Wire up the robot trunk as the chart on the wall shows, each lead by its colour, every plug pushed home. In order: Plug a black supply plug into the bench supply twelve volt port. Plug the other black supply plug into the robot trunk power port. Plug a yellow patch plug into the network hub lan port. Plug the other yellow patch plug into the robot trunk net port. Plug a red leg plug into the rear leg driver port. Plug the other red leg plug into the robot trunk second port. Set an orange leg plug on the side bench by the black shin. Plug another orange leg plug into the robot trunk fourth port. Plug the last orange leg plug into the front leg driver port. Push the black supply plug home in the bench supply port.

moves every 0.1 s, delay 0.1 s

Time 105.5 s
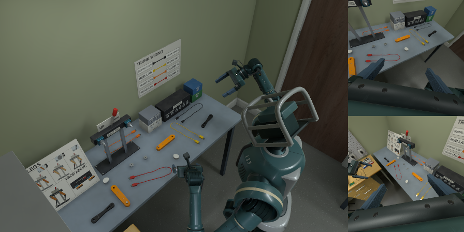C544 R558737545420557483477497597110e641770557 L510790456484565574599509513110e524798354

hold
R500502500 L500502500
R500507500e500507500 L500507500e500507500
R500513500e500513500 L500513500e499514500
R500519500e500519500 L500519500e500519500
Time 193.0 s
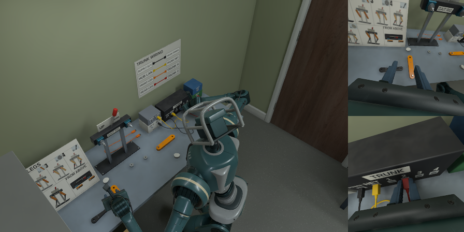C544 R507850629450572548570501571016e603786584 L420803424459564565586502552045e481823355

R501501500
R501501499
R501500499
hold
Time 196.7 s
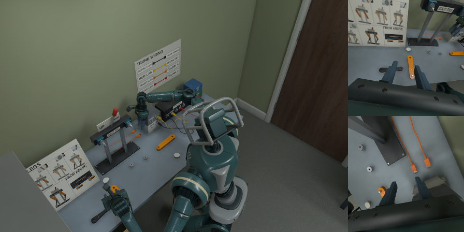C544 R437839568495597477446517582049e514782575 L420803424459564565586502552045e481823355

R490517502510486497500
R492518500508488498500
R495515500506491499500
R497511500505494500500
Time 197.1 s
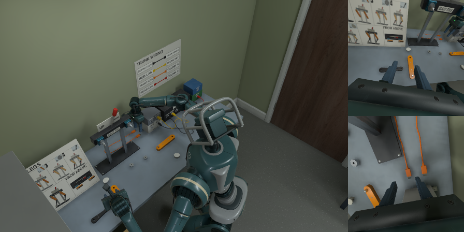C544 R433846569502599489431510572049e506785568 L420803424459564565586502552045e481823355

R498506500503496500500
hold
hold
hold
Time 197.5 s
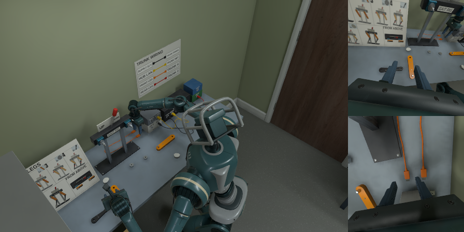C544 R433848569503600493427507568049e506785567 L420803424459564565586502552045e481823355

R499507499500501500495
R498515498500501500488
R498520498
R498520498501501501500
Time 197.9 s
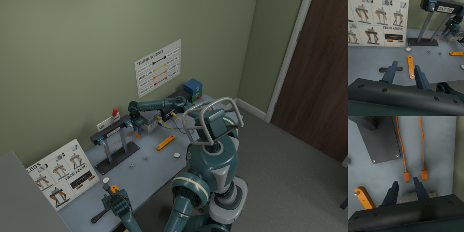C544 R432853568503600492428508569037e504788566 L420803424459564565586502552045e481823355

R498518498
R499513499500500500496
R500510499
R500508499
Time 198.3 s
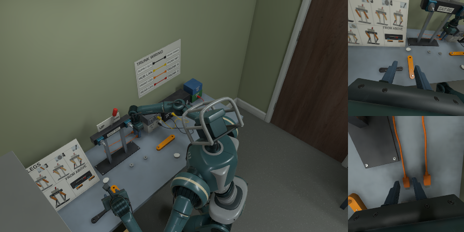C544 R432860567503600493428507569033e504792565 L420803424459564565586502552045e481823355

R500505500
hold
hold
R500503501499500500467
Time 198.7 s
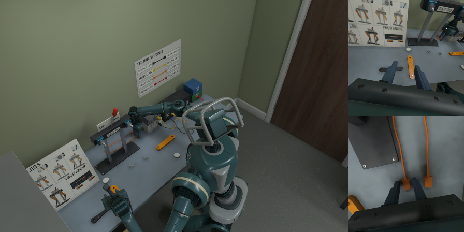C544 R432860567502600493428506570032e504792565 L420803424459564565586502552045e481823355

hold
R501503499
hold
hold
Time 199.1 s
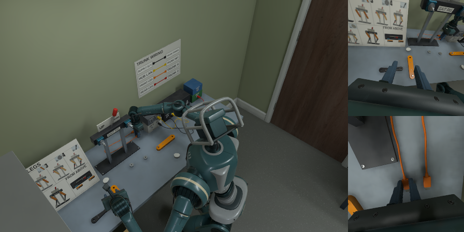C544 R431861568502600493428506570016e504792565 L420803424459564565586502552045e481824355

hold
R501494498
R501485499
R500470503498502500500
R501461505496504500500
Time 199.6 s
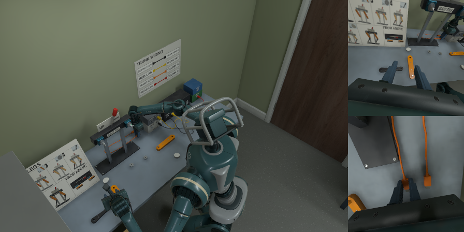C544 R431856568502600492429507570016e504789566 L420803424459564565586502552045e481823355

R505453507494506500500
R510450509493508500500
R518452508493508501500
R527456504493507502500
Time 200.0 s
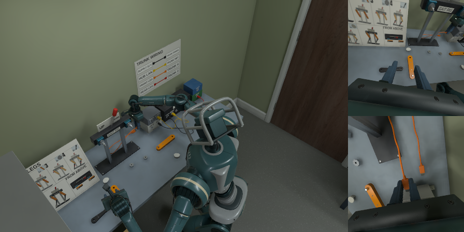C544 R434836571500599483436513575016e511780573 L420803424459564565586502552045e481823355

R537462498495505502500
R542468494497503502500e548483530
R546472490498502502500
R547475490498502502500
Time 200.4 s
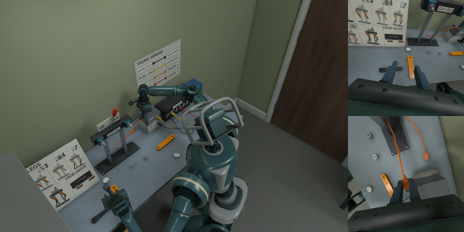C544 R451820570495597478440515579016e531773586 L420803424460564565586502552045e481823355

R549479491499502501500
R551482492499502501500
R552486493500502501500
R553490495500502500500
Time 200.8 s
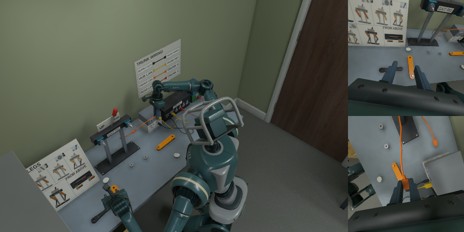C544 R472811566491597477443514581016e552772592 L420803424460564565586502552045e481823355

R554494496500502500500
R554498498500502500500
R554503502501501500500
R553508505
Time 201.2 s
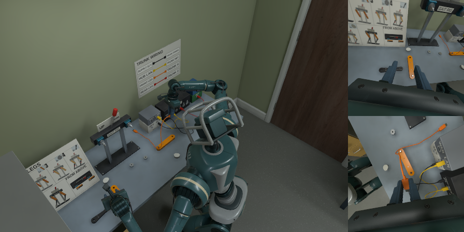C544 R495809565489597479445512583016e575776593 L420803424460564565586502552045e481823355

R552513508500500500500
R552516510
R550519511500500500500
R548523511501501501500
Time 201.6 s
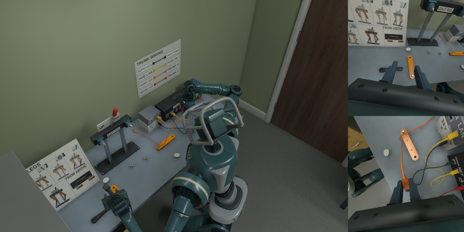C544 R518815568488597479445511583016e599784586 L420803424460564565586502552045e481823355

R543530511e550522469
R538536509502501501500e543521467
R533541507502502501500e537516466
R531544505503502501500e535511464
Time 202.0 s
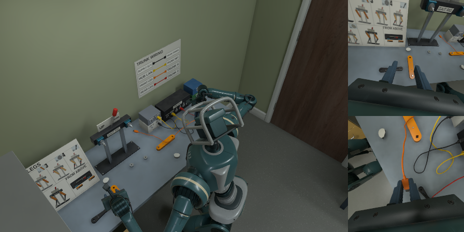C544 R536829573486597481447508584016e618793572 L420803424460564565586502552045e481823355

R529544504504502501500e529508465
R527542502504501501500e526505466
R523537501503501502500e520502470
R517530500503501501500e514501478
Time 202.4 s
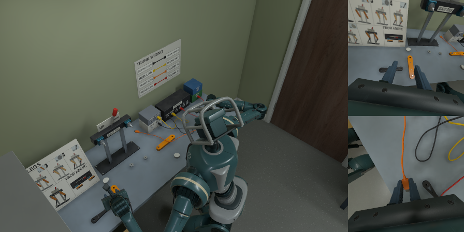C544 R548848574484598486449503586016e630795557 L420803424459564565586502552045e481823355

R510523500e508501488
R504517500501500500500
R501514500
R501512500
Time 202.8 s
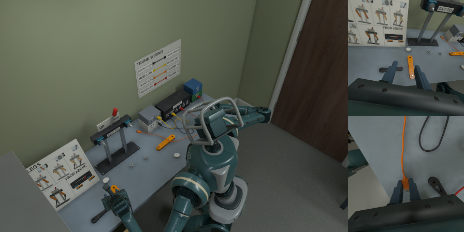C544 R552857574483598489449501586016e631795554 L420803424459564565586502552045e481823355

R501507500
R500502500
hold
hold
R504495504
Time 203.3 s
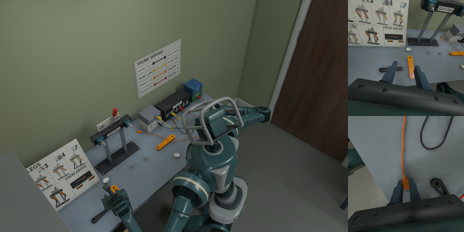C544 R552860574483598489449501586016e631795554 L420803424459564565586502552045e481823355

R509490508
R517489515e508502486
R525491522500498500500e508503484
R532495528500496500500e507499486
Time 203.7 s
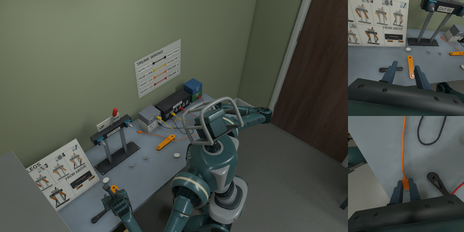C544 R557856579483598489449501586016e634796549 L420803424459564565586502552045e481823355

R536499531500496500500e506499488
R535501529500496500500e504498492
R530501525500496500500e502499496
R522504519
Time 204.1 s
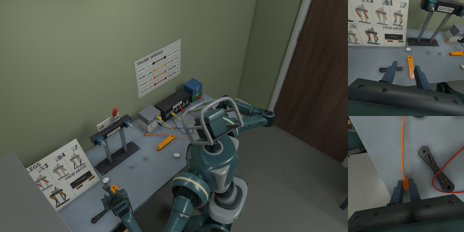C544 R572856591483598488444500583016e635795546 L420803424459564565586502552045e481823355

R514509514501499499500
R509511509
R507509506
R504505503
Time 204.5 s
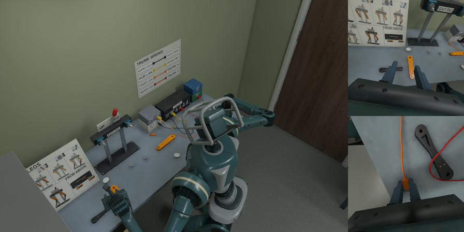C544 R578859597484598488442500582016e635795546 L420803424459564565586502552045e481823355

R501502501
hold
hold
hold
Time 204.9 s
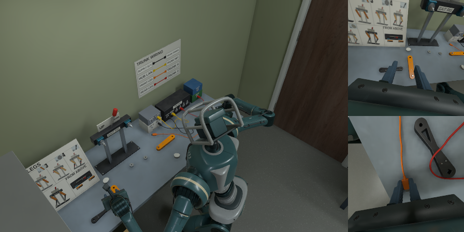C544 R579860597484598488442500582016e635795546 L420803424459564565586502552045e481823355

R505496505
R511494511e500501500
R517496516e499501502
R520499518e498501504
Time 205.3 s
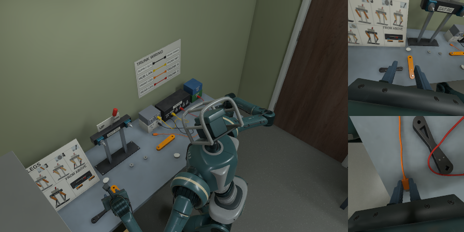C544 R582858601484598488442500582016e635795547 L420803424459564565586502552045e481823355

R517503515
R511505510
R506504505
hold
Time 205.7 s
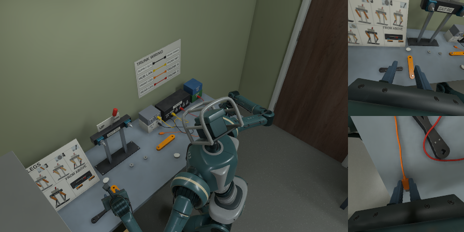C544 R588860606484598488442500582016e634795548 L420803424459564565586502552045e481823355

hold
R500500500
R500500500500500500514
hold
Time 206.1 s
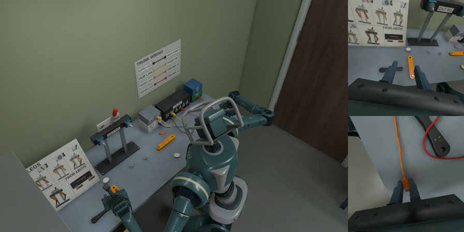C544 R589860606484598488442500582020e634795548 L420803424459564565586502552045e481823355

hold
hold
R500499501
R502493502
R503486503
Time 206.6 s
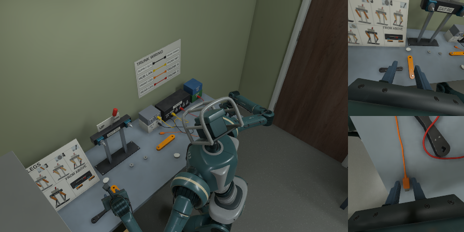C544 R589859607484598488442500582030e634795548 L420803424459564565586502552045e481823355

R497478499499502501500
R487472494497503502503e500497501
R474472487496505503500e499500502
R462475481496506504500e498500504
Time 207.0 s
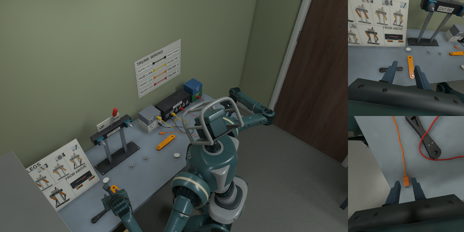C544 R586849605481597486445501583033e635793548 L420803424459564565586502552045e481823355

R456480478496507504500e498500505
R454484477496507505500e496502508
R453487477496507505500e495505509
R453489477496507505503
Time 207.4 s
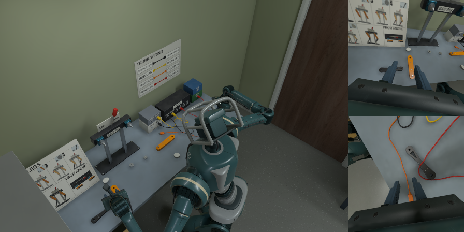C544 R567841596473595483454503589033e633794552 L420803424459564565586502552045e481823355

R452490478496508506500
R452490479495508506500
R451491481496508506500
R449495483496508506503e485501523
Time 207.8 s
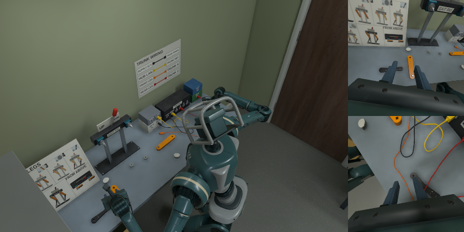C544 R546836586464591481464505593036e629793559 L420803424459564565586502552045e481823355

R448499485496508506500e481501526
R448502487497508506500
R448504487498509507500
R449505487499509507503
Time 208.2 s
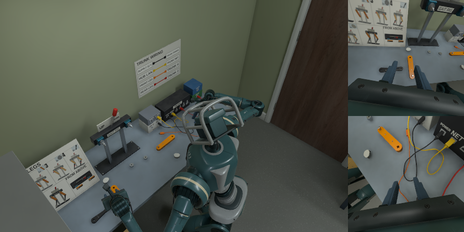C544 R523836580455587481475507597039e619792571 L420803424459564565586502552045e481823355

R449506487499510507500
R450508486500511507500
R452513486502512508500
R454516487503512509500
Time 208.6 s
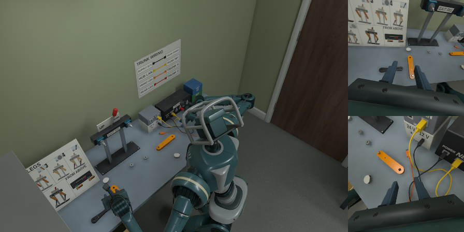C544 R501839574444582489489507599042e605787583 L420803424459564565586502552045e481823355

R461517487503511508500
R470516489504510507500
R480513492503508505500
R487508496502505504500
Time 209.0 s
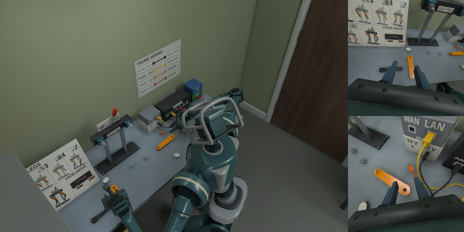C544 R486846568435576502504502600042e590786590 L420803424459564565586502552045e481823355

R494504499
hold
hold
hold
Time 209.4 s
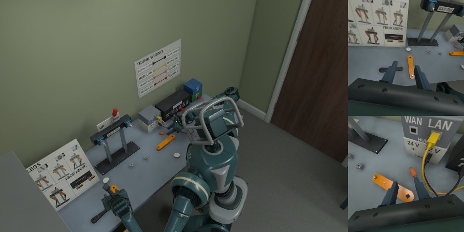C544 R483848568433574505507501600042e588786591 L420803424459564565586502552045e481823355

R495503504
R489506508
R483509512501499500500
R480511515e478498506
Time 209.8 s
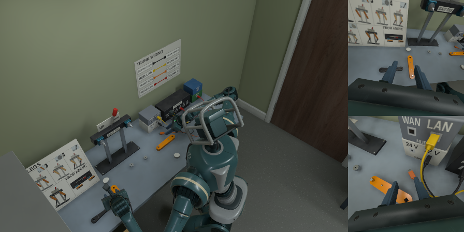C544 R479850571433574505507500600042e583786592 L420803424459564565586502552045e481823355

R482512514500499500500e480497505
R487511510
R493510505
R497510503501500500497
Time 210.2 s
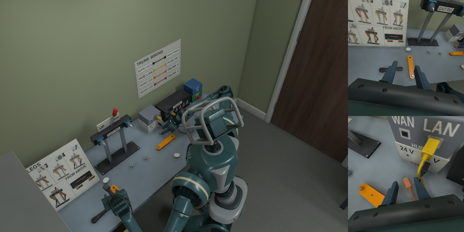C544 R473855575433574504506500600042e577785593 L420803424459564565586502552045e481823355

R498510502
R499511501
R500511500
R501509500
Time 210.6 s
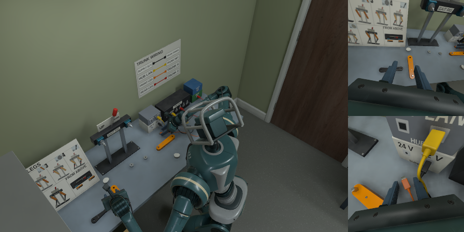C544 R473859575433574505506499600039e575787593 L420803424459564565586502552045e481823355

R500506501
hold
R500504501499500500461
hold
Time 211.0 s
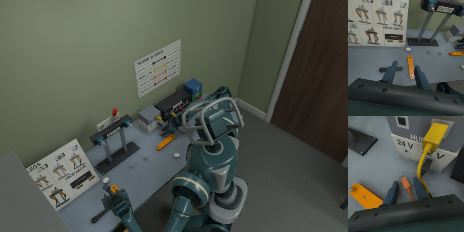C544 R473859575433574504506500600037e575787593 L420803424459564565586502552045e481823355

R500504501500500499500
hold
hold
hold
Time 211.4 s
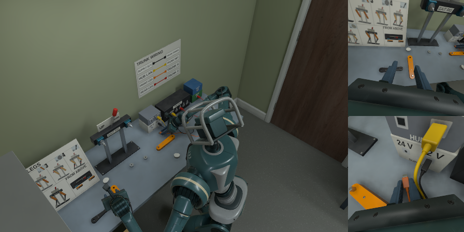C544 R473859575433574504506500600016e575787593 L420803424459564565586502552045e481823355

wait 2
R500495500
R501486499
R503471495499501499500
R507462491498502497500
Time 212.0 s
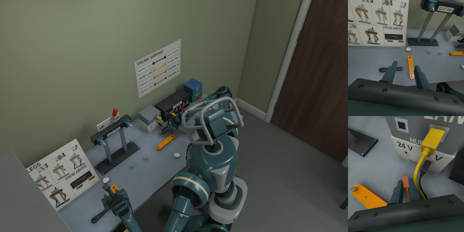C544 R473855575433574504506500600016e577786593 L420803424459564565586502552045e481823355

R513456490496503495500
R518454492495504494500
R524453498495505494500
R528455506495505494500
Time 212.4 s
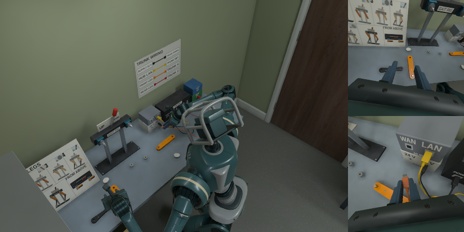C544 R480836571439579503511505599016e586783591 L420803424459564565586502552045e481823355

R533462516496506495500
R536469525497508497500
R539476531498509499500e537516481
R540483535500510500500e536521479
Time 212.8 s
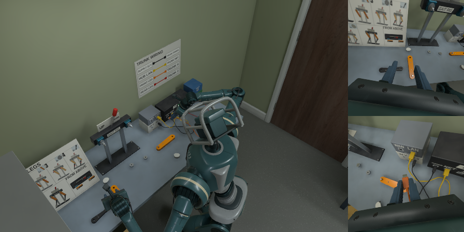C544 R494820579443582504522510597016e602787585 L420803424460564565586502552045e481823355

R539493538502512500500e533522478
R539502541503513501500e529520476
R537510543503513502500e529519474
R535516543504514502500e525516475
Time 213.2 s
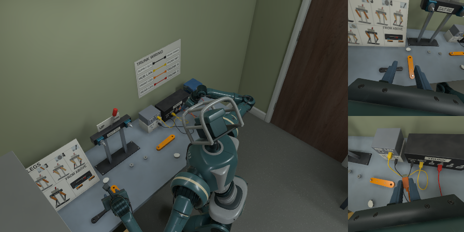C544 R512818596444581516538508592016e615796574 L420803424460564565586502552045e481823355

R529523543505514502500e519511479
R524529542505513502500e513507484
R518532542505513502500e508504490
R514536541505512501500e502502497
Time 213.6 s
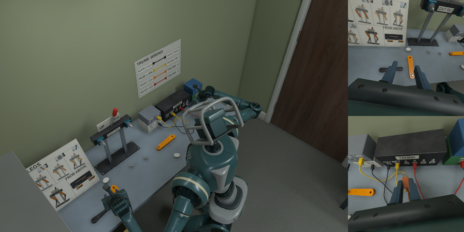C544 R523829614446578532556504583016e621800567 L420803424459564565586502552045e481823355

R511536539504511501500e499502501
R508533536504510502500
R503527529503508501500
R498522521502505500500
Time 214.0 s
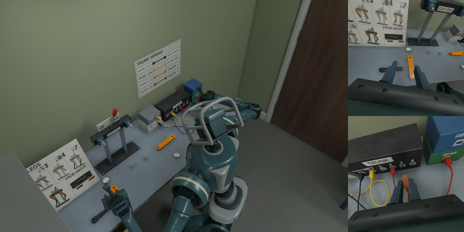C544 R528844631451575545568501573016e620800569 L420803424459564565586502552045e481823355

R494516514
R493511509
R495505504
R498501501
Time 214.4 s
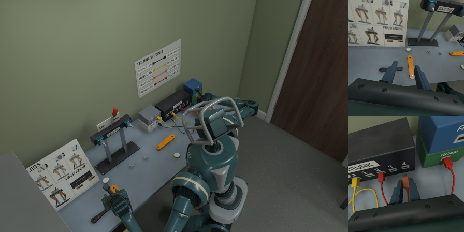C544 R526850636452574547570500571016e616798573 L420803424459564565586502552045e481823355

hold
hold
R499500504500500501500
R498501508
R496501509500500501500
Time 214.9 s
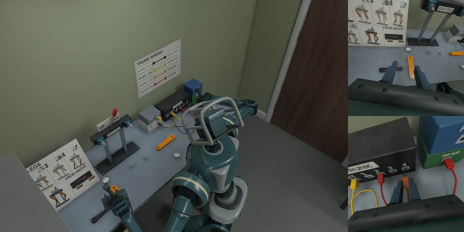C544 R525850638452574547570500571016e615797574 L420803424459564565586502552045e481823355

R496500507
R496500506
R495500505
R495500505
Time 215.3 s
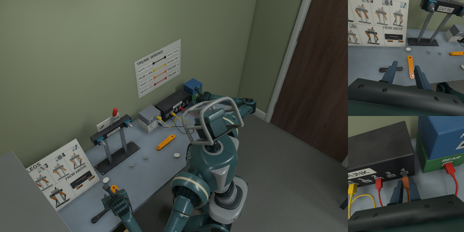C544 R523851641451573547570501571016e613796576 L420803424459564565586502552045e481823355

R495499505e494493506
R494499506e493491507
R492499507e491491508
R492499508e492492507
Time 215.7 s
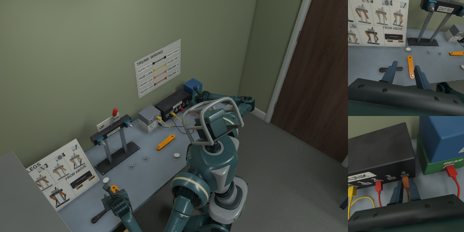C544 R522851642452574546570501571016e611793578 L420803424459564565586502552045e481823355

R491500509
hold
hold
R497500503
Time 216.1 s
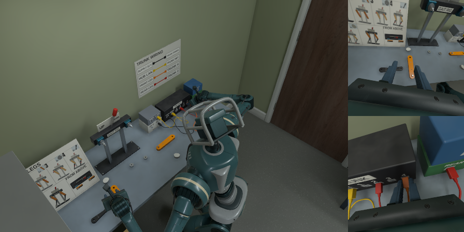C544 R521851642452575546570501571016e610792579 L420803424459564565586502552045e481823355

R501500499
R501499499
hold
R500499499
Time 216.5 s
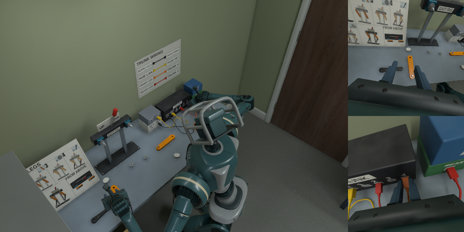C544 R521851642451574547570501571016e611792578 L420803424459564565586502552045e481823355

hold
R501499499500500500510
R501499499500500500509
hold
hold
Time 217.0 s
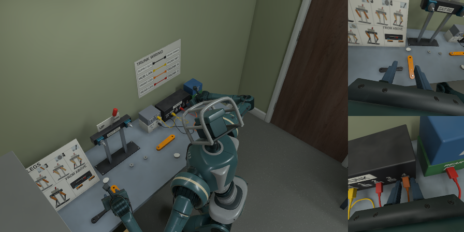C544 R522850642451573547570501571025e611792578 L420803424459564565586502552045e481823355

R501500499
R503494497
R505486496
R510481494500505500500
